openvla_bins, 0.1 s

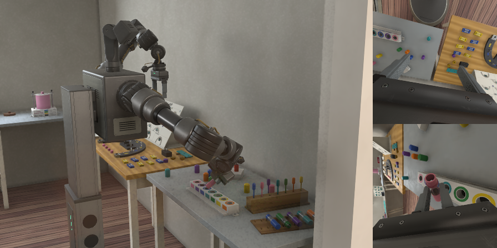R 130 237 1860, -14 47 87, 62 73 -30, 22. L -133 -148 2148, 2 98 21, -45 -18 88, 110. Base. Camera 734, -2 -98 -21

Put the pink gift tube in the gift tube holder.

124 126 135 132 121 116 44 128 128 128 128 128 128 255 128 128 128
